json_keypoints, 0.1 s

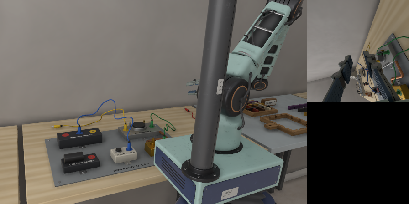R 442 -193 219, 66 71 -25, -5 -29 -96, 32. Base. Camera -506 491 524, 84 -44 -31, -44 -89 6
{"arm": {"points": [362.7, -277.6, 249.4, 443.6, -185.5, 243.9, 441.0, -200.5, 194.6]}, "base": [0.0, 0.0, 0.000]}

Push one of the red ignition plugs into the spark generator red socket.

{"arm": {"points": [377.4, -291.6, 244.1, 475.9, -218.3, 242.4, 463.8, -221.5, 192.3]}, "base": [0.0, -0.1, 0.000]}
